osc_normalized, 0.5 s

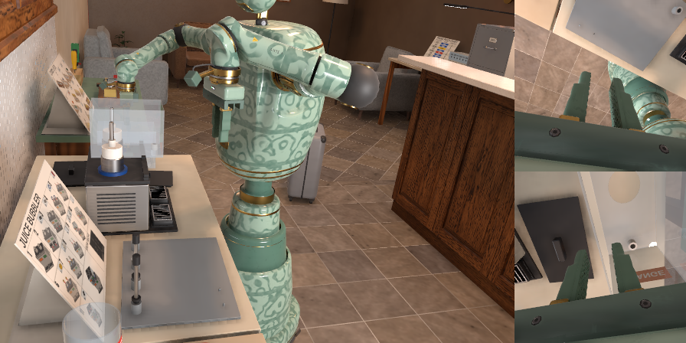R 336 -472 203, 0 0 -100, -25 -97 0, 28. L 360 377 432, 0 0 -100, 0 -100 0, 24. Base. Camera 815 1262 762, -50 -78 -38, -86 50 10

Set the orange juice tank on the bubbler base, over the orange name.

[0.007, 0.019, -0.173, -0.006, 0.001, 0.001, 0.49, 0.000, 0.000, 0.000, 0.000, 0.000, 0.000, 0.57, 0.000, 0.000, 0.000]
